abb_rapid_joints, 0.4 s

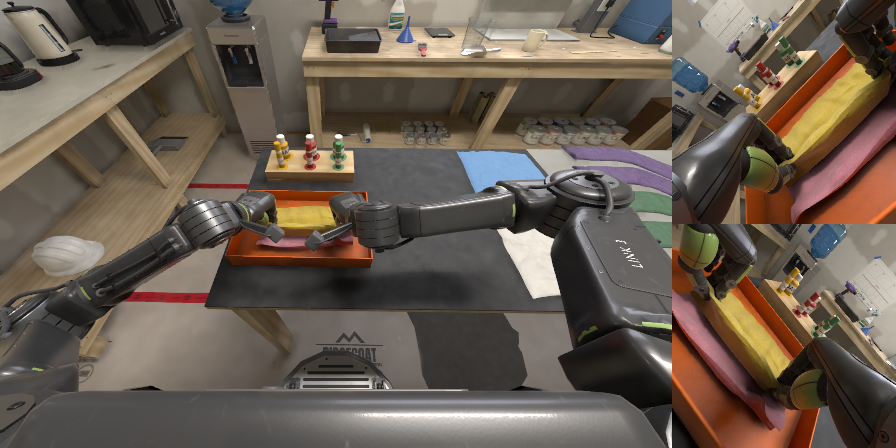R joints 82 29 -98 124 -151 77 -98, 445 -10 42, 21 1 -98, 91 36 20, 0, tips 13 37 126, 17 51 125, 3 49 126, -13 47 122, -28 49 109. L joints 36 49 -46 131 25 -78 48, 455 168 41, 21 0 -98, -95 23 -21, 0, tips 16 -34 124, 22 -46 124, 5 -45 124, -12 -47 122, -28 -49 109. Torso joints 354. Base. Head 0 52. Camera 97 1 495, 61 0 -79, 0 -100 0
T_ROB_R: MoveAbsJ [81.8,29.1,-97.9,123.8,-151.4,77.3,-98.0], vmax, fine, tool0;
T_ROB_R: g_MoveTo 0.0;
T_ROB_R: Set_thumb [13.4,37.1,125.5];
T_ROB_R: Set_index [16.9,50.5,125.4];
T_ROB_R: Set_middle [3.3,49.4,125.7];
T_ROB_R: Set_ring [-12.8,47.2,121.9];
T_ROB_R: Set_little [-27.9,49.3,109.5];
T_ROB_L: MoveAbsJ [36.3,49.4,-46.1,131.5,25.4,-78.0,47.9], vmax, fine, tool0;
T_ROB_L: g_MoveTo 0.0;
T_ROB_L: Set_thumb [16.3,-34.3,123.5];
T_ROB_L: Set_index [22.4,-46.5,124.4];
T_ROB_L: Set_middle [4.9,-44.6,124.4];
T_ROB_L: Set_ring [-12.5,-47.1,122.0];
T_ROB_L: Set_little [-27.8,-48.6,109.3];
Set_torso [353.6];
Set_base [0.0,0.0,0.0];
Set_head [0.0,52.1];

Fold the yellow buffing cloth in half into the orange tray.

T_ROB_R: MoveAbsJ [81.7,29.1,-98.0,124.1,-151.6,77.7,-97.7], vmax, fine, tool0;
T_ROB_R: g_MoveTo 0.6;
T_ROB_R: Set_thumb [16.9,62.7,116.2];
T_ROB_R: Set_index [19.2,35.8,119.8];
T_ROB_R: Set_middle [4.3,43.3,122.8];
T_ROB_R: Set_ring [-12.8,47.9,121.9];
T_ROB_R: Set_little [-27.8,49.3,109.5];
T_ROB_L: MoveAbsJ [35.6,49.9,-46.1,132.0,24.8,-77.6,48.3], vmax, fine, tool0;
T_ROB_L: Set_thumb [16.8,-50.6,117.9];
T_ROB_L: Set_index [19.6,-37.3,120.2];
T_ROB_L: Set_middle [4.5,-41.8,122.9];
T_ROB_L: Set_ring [-12.5,-48.1,122.0];
T_ROB_L: Set_little [-27.8,-49.3,109.3];
Set_base [0.0,-0.1,0.0];
Set_head [0.1,52.1];
